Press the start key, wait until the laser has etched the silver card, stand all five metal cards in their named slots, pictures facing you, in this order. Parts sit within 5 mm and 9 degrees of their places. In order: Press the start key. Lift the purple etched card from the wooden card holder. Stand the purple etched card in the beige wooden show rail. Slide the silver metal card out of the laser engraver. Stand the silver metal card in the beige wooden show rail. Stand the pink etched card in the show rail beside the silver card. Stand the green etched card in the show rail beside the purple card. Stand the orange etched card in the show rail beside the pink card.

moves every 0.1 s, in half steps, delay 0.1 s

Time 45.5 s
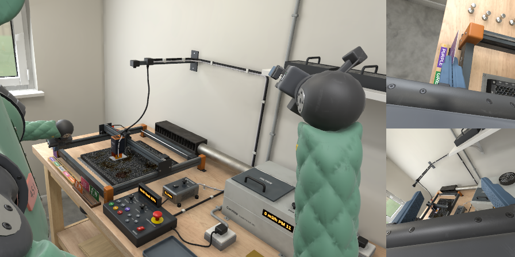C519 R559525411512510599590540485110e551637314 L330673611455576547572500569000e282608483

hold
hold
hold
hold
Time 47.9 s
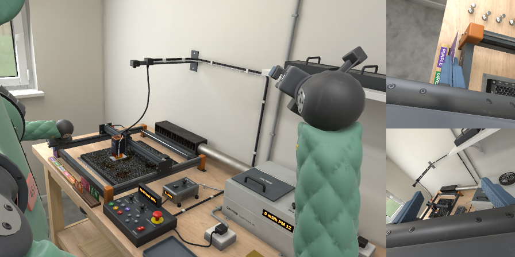C519 R559525411512510599590540485110e551637314 L330673611455576547572500569000e282608483

hold
hold
hold
hold
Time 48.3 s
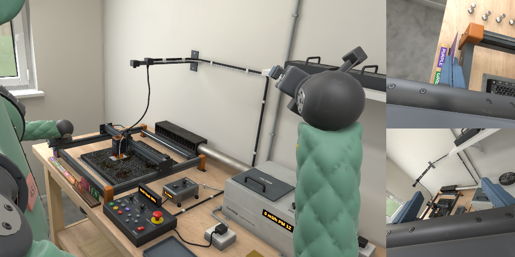C519 R559525411512510599590540485110e551637314 L330673611455576547572500569000e282608483

hold
hold
hold
hold
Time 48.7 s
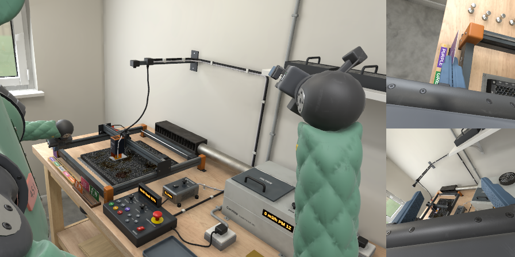C519 R559525411512510599590540485110e551637314 L330673611455576547572500569000e282608483

hold
hold
hold
hold
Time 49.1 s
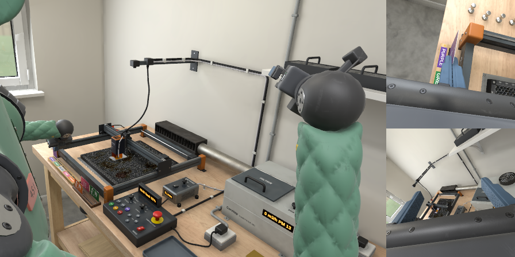C519 R559525411512510599590540485110e551637314 L330673611455576547572500569000e282608483

hold
hold
hold
hold
